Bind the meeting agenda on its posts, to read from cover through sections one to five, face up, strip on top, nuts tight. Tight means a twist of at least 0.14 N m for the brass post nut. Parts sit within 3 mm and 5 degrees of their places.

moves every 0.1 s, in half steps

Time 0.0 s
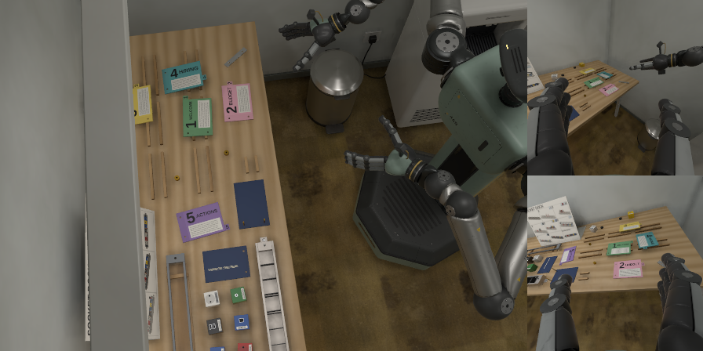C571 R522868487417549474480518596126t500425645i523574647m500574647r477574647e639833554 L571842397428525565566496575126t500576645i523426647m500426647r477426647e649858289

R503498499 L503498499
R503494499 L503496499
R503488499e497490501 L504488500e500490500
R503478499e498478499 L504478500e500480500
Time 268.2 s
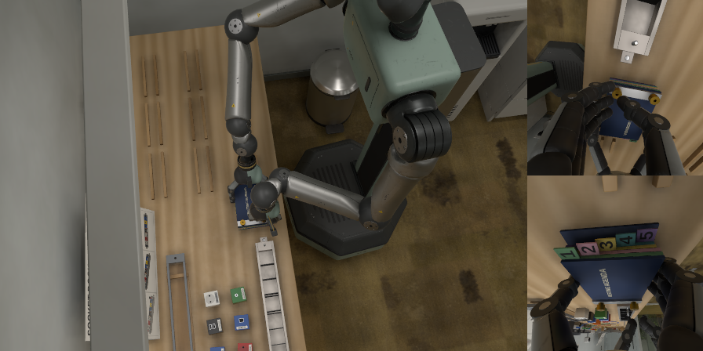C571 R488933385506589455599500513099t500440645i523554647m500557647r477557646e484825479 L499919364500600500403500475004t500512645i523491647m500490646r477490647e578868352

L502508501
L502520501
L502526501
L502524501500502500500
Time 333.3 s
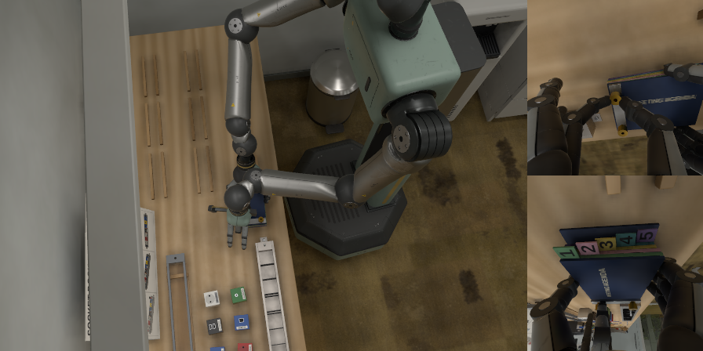C571 R487933385504589454599501511099t500439645i523554647m500556647r477555647e484825479 L479926361500600496516504599009t500514644i523421644m500488646r477419644e563867368

L497496501500502500500
Li500502501
L497496501499504502500
L495496502499520502500
L495496502500538500500
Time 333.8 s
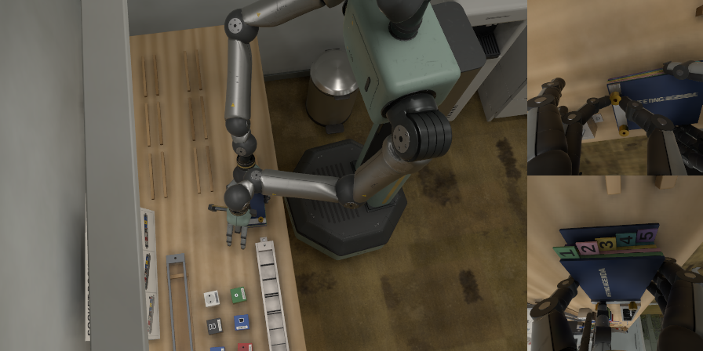C571 R487933385504589455599501511099t500439645i523554647m500556647r477555647e484825479 L479926361499600496522504597009t500514644i523422645m500488646r477420645e563868368

Ri500491500m500485500r500485500 L495496502502546501500
L496496504501544503500
L496496504499528502500
hold
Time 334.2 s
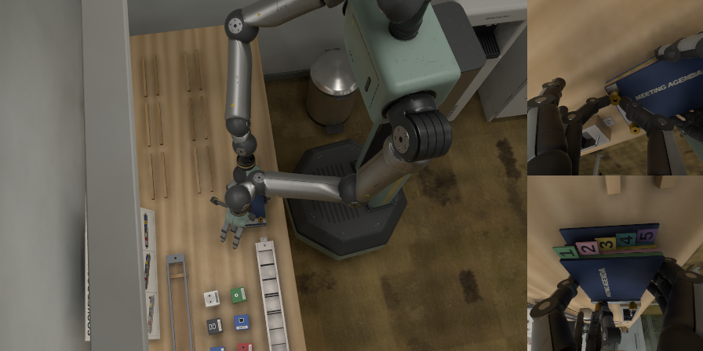C571 R487934385504589455599501511099t500439645i523554646m500556647r477555646e484825479 L479926361498600496548504588010t500514644i523423645m500487646r477420645e565868369

Rt500529501i500492501m500487501r500487501
hold
Rt500527501i500493501m500488501r500488501 L498498504502504501500
L498498504502520501500
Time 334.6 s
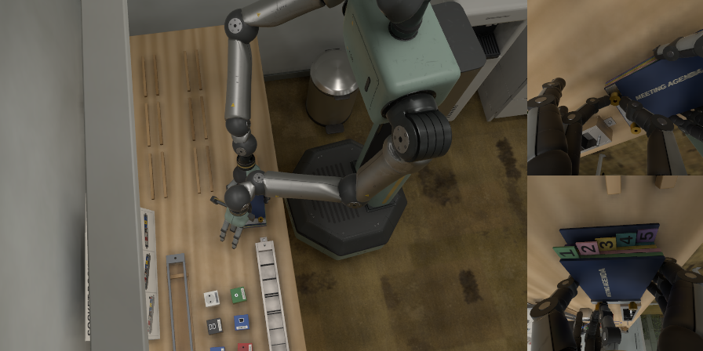C571 R487934385504589454599501511099t500439645i523554646m500556647r477555646e484825479 L479926361498600496550504587010t500514644i523423645m500487646r477420645e565868369

Rr500487501 L498498504500538500500
Rt500528501i500492501m500487501 L498496504500546500500
L500496504502544501500
L500498504501528503500
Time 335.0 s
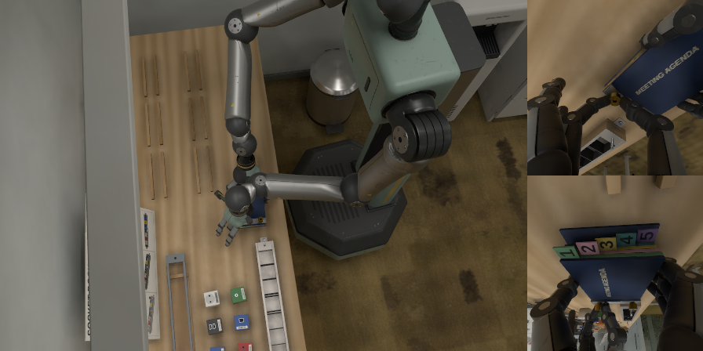C571 R487934385504589455599501511099t500439645i523554647m500556647r477555646e484825479 L479926361498600497573504569010t500514644i523423645m500487646r477420645e567869370

hold
L498496508500504500500
hold
hold
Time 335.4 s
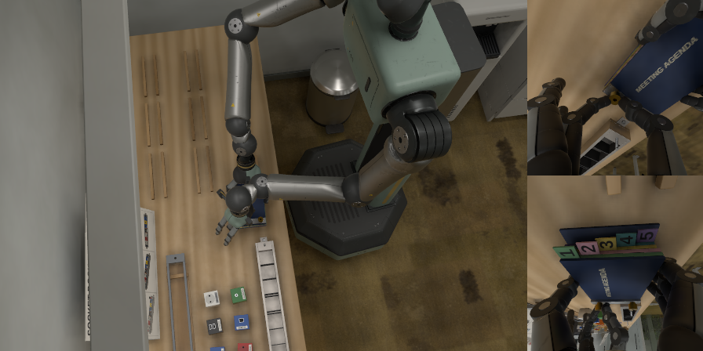C571 R487934385504589455599501511099t500439645i523554647m500556647r477555646e484825479 L479926361497600497576504565009t500514644i523423645m500487646r477420645e568869370

Lt500484493m500526487
Lt500495498m500509497
Lt500501500m500500501
Lm500499500
hold
Lt500500499m500501499
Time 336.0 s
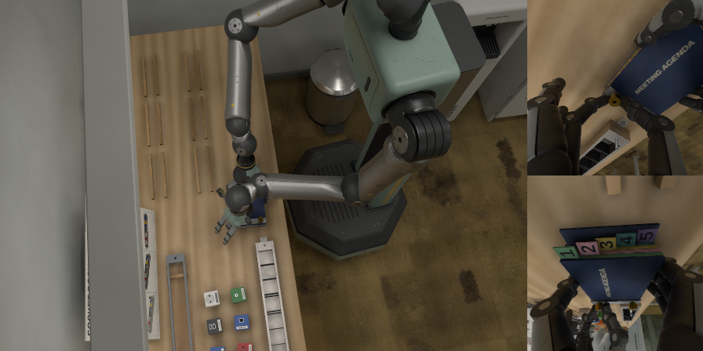C571 R487934385504589454599501511099t500439645i523554647m500556647r477556646e484825479 L478926362497600497576504565015t500516645i523423645m500483647r477420645e568869370

Rt500529501m500486501r500486501 Lt500502499m500500498
Lt500507500i500492496m500495499r500493496
Lt500509500i500486492m500494499r500487492
Lt500506501i500486492m500494500r500486492
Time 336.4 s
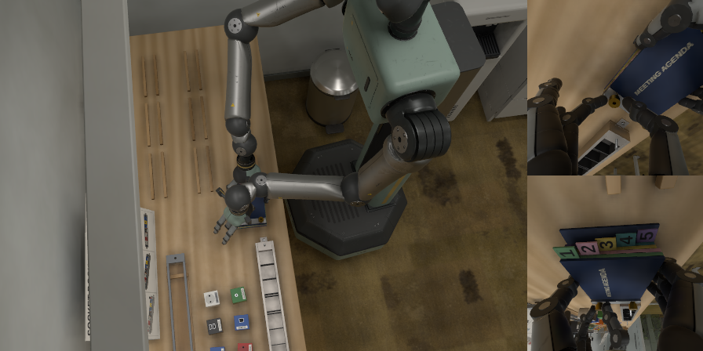C571 R487933385504589454599501511099t500439645i523554647m500556647r477556646e484825479 L478926362497600497576504565024t500521644i523416642m500480646r477414641e568869370

Li500487491m500497501r500487491
Li500489492m500499501r500490492
Li500491494r500493494
Li500493495r500495496
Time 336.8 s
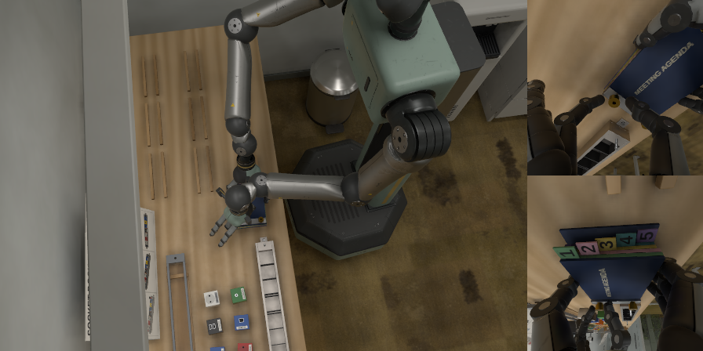C571 R487933385504589454599501511099t500439645i523554647m500556647r477556646e484825479 L478926362497600497576504565030t500524645i523401632m500477647r477400632e568869370

hold
hold
R509502500t500515502i500496501m500493501r500493501 L500480500
R509500500t500499500i500500501m500500501r500500501 L500462500
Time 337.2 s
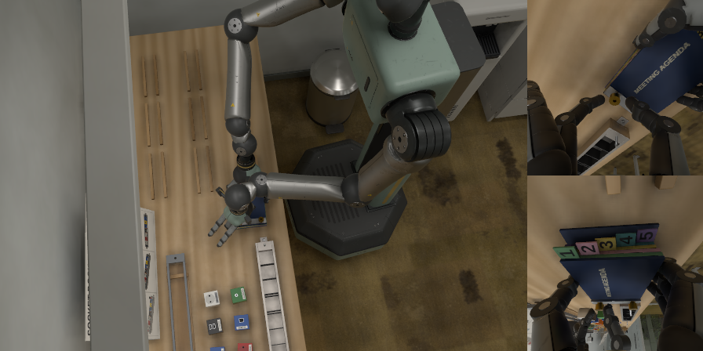C571 R487933385504589455599501511100t500439645i523555647m500556647r477556646e484825479 L478923362497600497576504565030t500524645i523397629m500477647r477398629e568869369

R509498500i500501500m500501500r500501500 L504452497499500502500
R509496500 L508450493500500504500t500502500m500498500e497496470
L512454484498500508500t500503500m500497500e511498470
Rt500501501i500501500m500501500r500501500 L519460476496500512500t500502500m500499500
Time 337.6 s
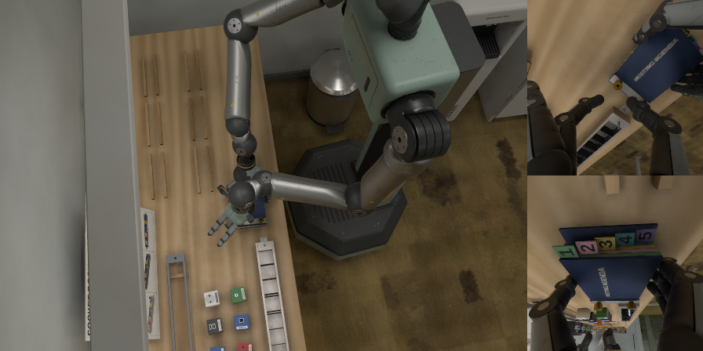C571 R487933386505589455599500512104t500436644i523555647m500557647r477557647e484825479 L480913359492600496576509565033t500526645i523397629m500475647r477398629e569869362

Rt500498500i500505500m500505500r500505500 L523466471496500513500t500504500m500496500
Rt500501501i500503500m500502500r500503500 L526472470495500515500t500501500m500499500
R504498500500498500500t500499501i500506500m500505500r500505500 L524476470495500515500t500504500m500496500
R502494501t500502501i500503500m500502500r500502500 L524474470496500516500t500501500m500499500
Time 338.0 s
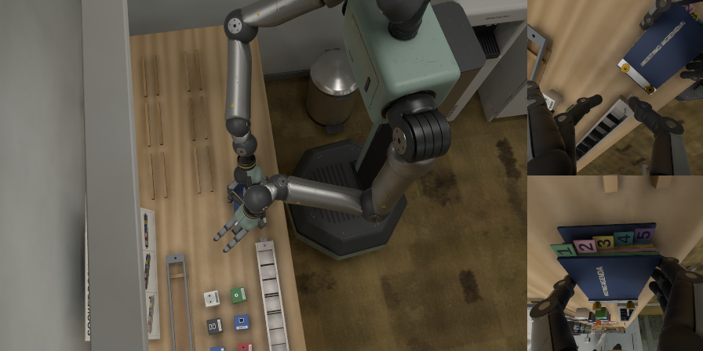C571 R488933385506589455599500513111t500433645i523560647m500561647r477561647e484825479 L485907353481598492574520564039t500529645i523397629m500473647r477398629e579870358

R502480501t500499501i500505500m500505500r500505500e492484498 L524474470496500516500t500505500m500496500
R504464502t500502501i500502500m500502500r500502500 L524474470495500515500t500501500m500499500
R504456506t500498500i500505500m500505500r500504500 L523476471495500515500t500504500m500496500
R504452515t500499500i500502500m500502500r500501500 L523476471495500515500t500501500m500499500
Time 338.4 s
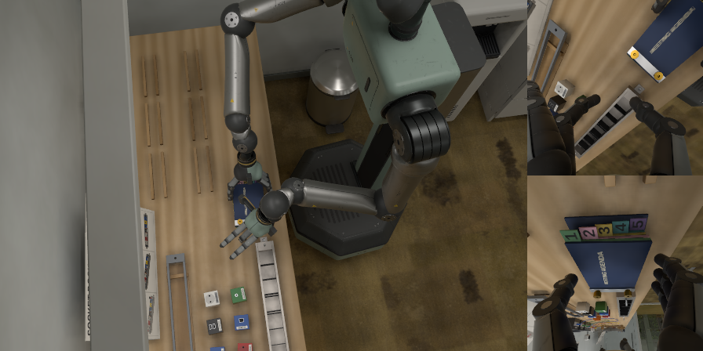C571 R488925386506589455599500513115t500433645i523565647m500566647r477565647e482821481 L490901346469594489571531563044t500531645i523397629m500470647r477398629e589871360

R508446533t500496500i500505500m500505500r500504500 L524476474495500515500t500504500m500496500
R514442552t500499500i500501500m500501500r500502500 L521476475496500513500t500507500m500493500
R519438565t500496500i500504500m500504500r500504500 L513486487496500507500t500509500m500492500
R521436575t500499500i500501500m500501500r500501500 Lt500507500
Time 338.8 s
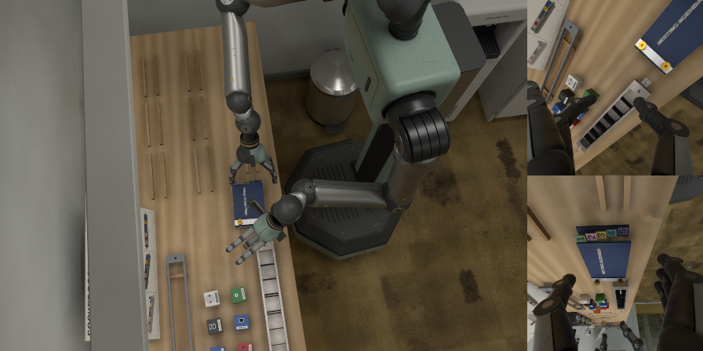C571 R491912398505589455599501513123t500430645i523569647m500570647r477569647e478813493 L493898341462591487569538562057t500538645i523397629m500463647r477398629e595872366

R520436577t500496500i500504500m500504500r500504500e495452578
R520438572t500499500i500501500m500501500r500501500
R517448560t500496500i500504500m500503500r500504500
R514458547
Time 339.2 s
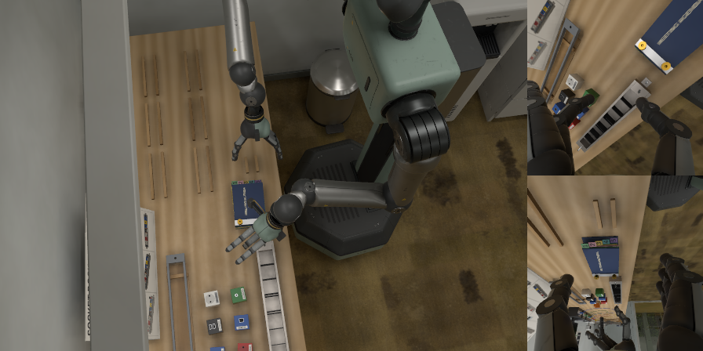C571 R495900412505589455599501513126t500426645i523573647m500573647r477573646e478804510 L493898341462591487569538562061t500540645i523397629m500462647r477398629e595872366

R510476525t500497500
R504492506
hold
hold
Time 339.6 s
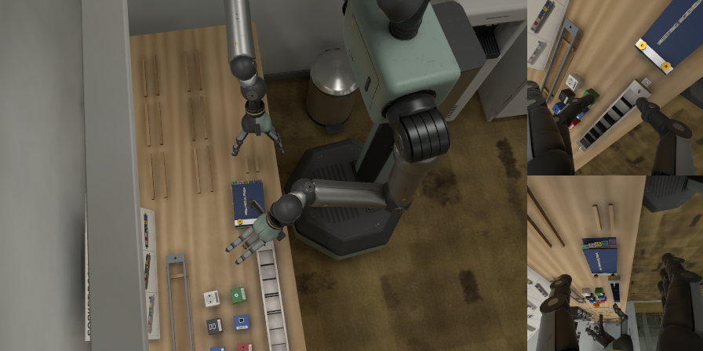C571 R495898414506589455599501514126t500424645i523574647m500574647r477574646e479802513 L493898341462591487569538562061t500541645i523397629m500461647r477398629e595872365

hold
hold
L504496502
hold
hold
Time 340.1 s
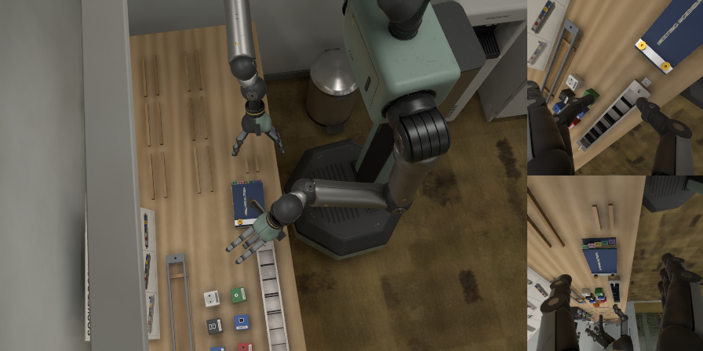C571 R495898414506589455599500514126t500424645i523574647m500574647r477574647e479802513 L493897341462591487569538562061t500541645i523397629m500461647r477398629e595872365

hold
hold
hold
hold
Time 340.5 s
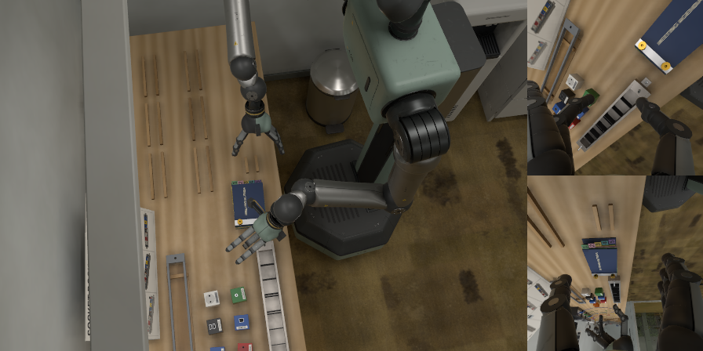C571 R495898414506589455599500514126t500424645i523574647m500574647r477574647e479802513 L493898341462591487569538562061t500541645i523397629m500461647r477398629e595872365

hold
hold
hold
hold
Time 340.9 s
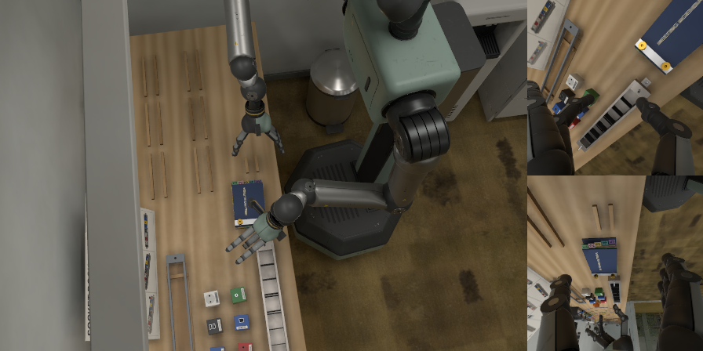C571 R495898414506589455599500514126t500424645i523574647m500574647r477574646e479802513 L493898341462591487569538562061t500541645i523397629m500461647r477398629e595872365

done
